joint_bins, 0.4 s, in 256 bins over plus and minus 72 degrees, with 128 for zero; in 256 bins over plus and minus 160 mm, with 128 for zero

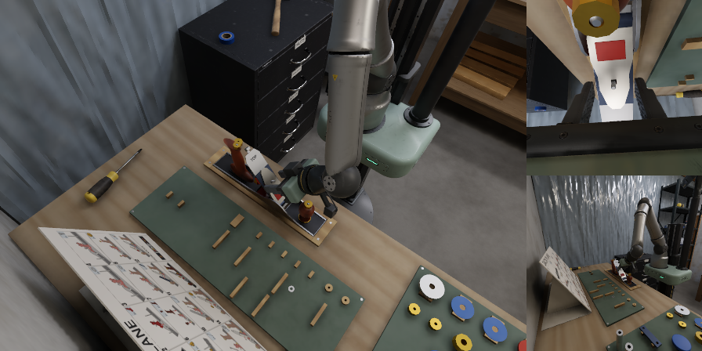R joints 9 29 32 125 -61 70 -25, 426 -33 905, -1 -70 -71, 100 -1 0, 49. Torso joints 482. Base. Camera 846 237 1639, -46 -34 -82, -62 78 3

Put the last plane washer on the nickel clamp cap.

131 132 137 106 147 128 122 44 128 128 128 128
